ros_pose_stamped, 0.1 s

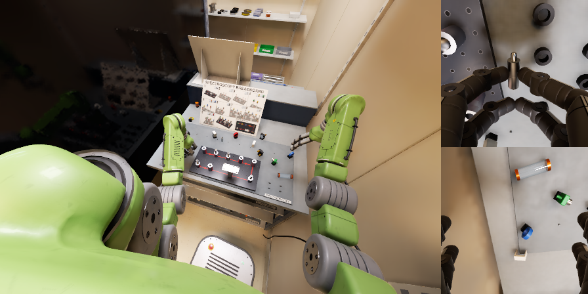R 640 -199 201, 1 0 -100, 0 100 0, 126, tips 18 -74 147, 18 74 147, -18 74 147, -18 -74 147. L 493 386 79, 18 -1 -98, 6 100 0, 7, tips 18 10 146, 18 -13 147, -18 -6 145, -18 8 145. Base. Camera 102 29 763, 56 24 -79, 39 -92 0
right_pose: {position: {x: 0.6399, y: -0.1989, z: 0.2011}, orientation: {x: 0.000, y: 1.000, z: 0.002, w: 0.003}}
right_gripper: {position: 0.1261}
right_thumb: {thumb_x: 0.0184, thumb_y: -0.0739, thumb_z: 0.1467}
right_index: {index_x: 0.0184, index_y: 0.0737, index_z: 0.1467}
right_middle: {middle_x: -0.0184, middle_y: 0.0737, middle_z: 0.1467}
right_ring: {ring_x: -0.0184, ring_y: -0.0737, ring_z: 0.1467}
left_pose: {position: {x: 0.4926, y: 0.3859, z: 0.0786}, orientation: {x: 0.028, y: 0.996, z: -0.002, w: 0.088}}
left_gripper: {position: 0.0074}
left_thumb: {thumb_x: 0.0184, thumb_y: 0.0102, thumb_z: 0.1458}
left_index: {index_x: 0.0184, index_y: -0.0132, index_z: 0.1467}
left_middle: {middle_x: -0.0184, middle_y: -0.0060, middle_z: 0.1449}
left_ring: {ring_x: -0.0184, ring_y: 0.0079, ring_z: 0.1452}
base: {forward: 0.0000, left: 0.0000, turn_left: 0.000}

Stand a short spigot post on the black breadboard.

right_pose: {position: {x: 0.6403, y: -0.1988, z: 0.2009}, orientation: {x: 0.000, y: 1.000, z: 0.002, w: 0.003}}
right_thumb: {thumb_x: 0.0184, thumb_y: -0.0738, thumb_z: 0.1467}
right_index: {index_x: 0.0184, index_y: 0.0736, index_z: 0.1467}
right_middle: {middle_x: -0.0184, middle_y: 0.0736, middle_z: 0.1467}
right_ring: {ring_x: -0.0184, ring_y: -0.0736, ring_z: 0.1467}
left_pose: {position: {x: 0.5227, y: 0.3844, z: 0.0798}, orientation: {x: 0.037, y: 0.995, z: -0.003, w: 0.088}}
left_gripper: {position: 0.0000}
left_thumb: {thumb_x: 0.0184, thumb_y: 0.0071, thumb_z: 0.1444}
left_index: {index_x: 0.0184, index_y: -0.0086, index_z: 0.1449}
left_middle: {middle_x: -0.0184, middle_y: -0.0039, middle_z: 0.1441}
left_ring: {ring_x: -0.0184, ring_y: 0.0066, ring_z: 0.1448}
